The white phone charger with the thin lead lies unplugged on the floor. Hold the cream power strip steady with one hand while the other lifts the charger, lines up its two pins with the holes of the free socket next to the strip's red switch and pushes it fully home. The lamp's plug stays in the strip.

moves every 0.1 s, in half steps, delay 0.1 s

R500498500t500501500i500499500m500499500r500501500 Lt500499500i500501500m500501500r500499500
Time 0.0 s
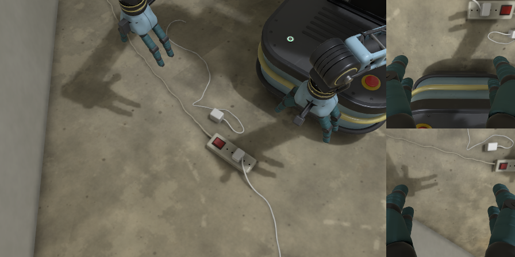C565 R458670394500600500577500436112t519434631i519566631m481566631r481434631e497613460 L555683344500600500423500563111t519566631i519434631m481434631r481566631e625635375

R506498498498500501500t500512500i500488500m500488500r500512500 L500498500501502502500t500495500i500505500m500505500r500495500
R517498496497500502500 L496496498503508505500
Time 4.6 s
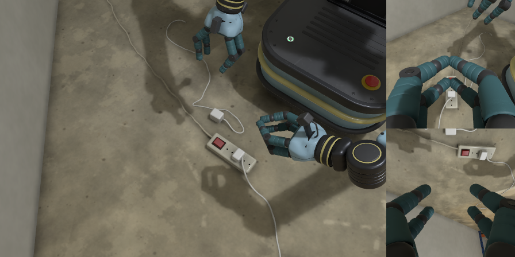C565 R502670380476591467582500442052t519466631i519534631m481534631r481466631e505614474 L529670332430544556563500578000t519504631i519492631m481493631r481505631e634628335

L504502499e519456429
Lt500497499i500505498e512468453
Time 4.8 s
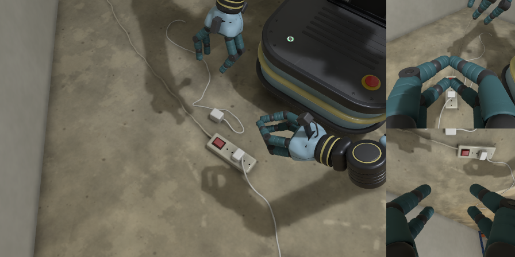C565 R502670380476591467582500442052t519466631i519534631m481534631r481466631e505614474 L529670332430544556563500578000t519504631i519492632m481493631r481506631e636625329

hold
hold
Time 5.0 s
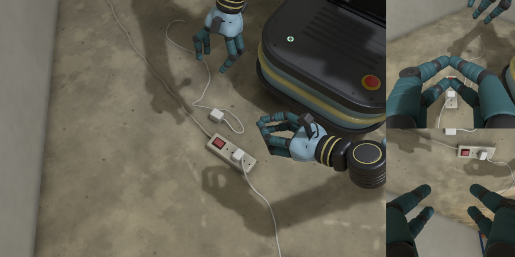C565 R502669380476591467582500442052t519466631i519534631m481534631r481466631e505614474 L529671332430544556563500578000t519504631i519492632m481493631r481506631e636623326

Lt500497498
hold
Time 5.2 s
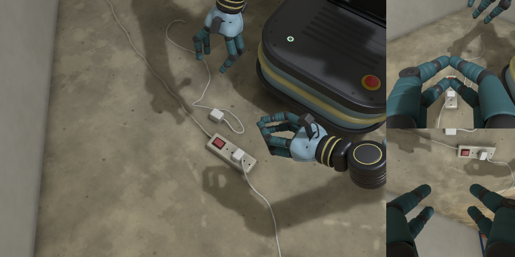C565 R502670380476591467582500442052t519466631i519534631m481534631r481466631e505614474 L529671332430544556563500578000t519505630i519492631m481493631r481506631e636622326

Lt500498498
Lt500498499
R500502500 L500502500i500504498
R500510500e496506501 L500510500r500496498e500512500
R501522502e496518501 L502520499i500504498m500504498e500522500
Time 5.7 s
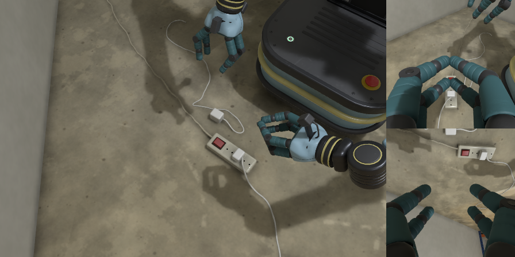C565 R502670380476591467582500442052t519466631i519534631m481534631r481466631e505614473 L529671332430544557563500578000t519505631i519492631m481493631r481506631e636623326

R501534502e496534501 L502534499e500536500
R500546500e498544501 L503546501e500546500
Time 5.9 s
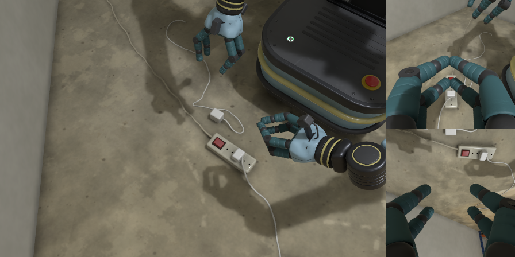C565 R502672380476591467582500442052t519466631i519534631m481534631r481466631e505616474 L529673332430544557563500578000t519505631i519492631m481493631r481506630e636625326

R500558500e500552500 L501558502e497554502
R500562500e502556499 L501562502r500497499e495556503
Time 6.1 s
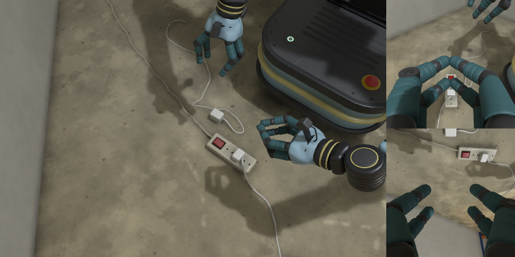C565 R502676380476591467582500442052t519466631i519534631m481534631r481466631e505620473 L530677332430544557563500578000t519505631i519492631m481493630r481506630e636629326

R502560499e503556501 L500560500m500503499e497556502
R503556501e501554502 L500556500t500498499e498554501
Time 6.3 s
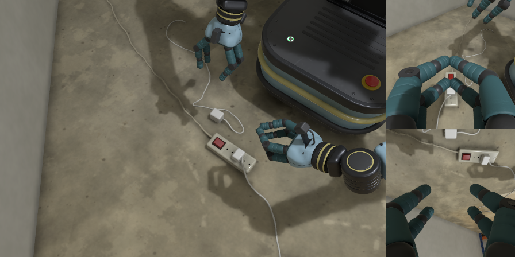C565 R502681380476591467582500442052t519466631i519534631m481534631r481466631e505624473 L530682332430544557563500578000t519505631i519492631m481493630r481506631e636634326

R501554502e500554500 L500554500e497554499
R501554502e500554500 L500554500e498556501
